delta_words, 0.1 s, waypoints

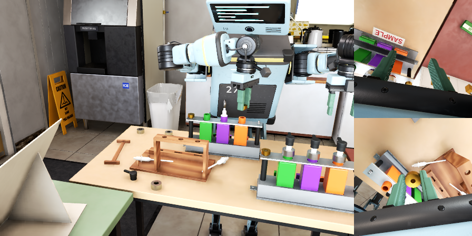R 233 331 1040, 0 100 0, -68 0 -73, 27. L 537 326 961, 0 100 0, 99 0 -12, 62. Base. Camera 576, 0 34 94, 100 0 0

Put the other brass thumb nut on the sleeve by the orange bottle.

R right 33 down 16 away 37 ccw 8 close 4 L right 0 tipaway 0 B500500500
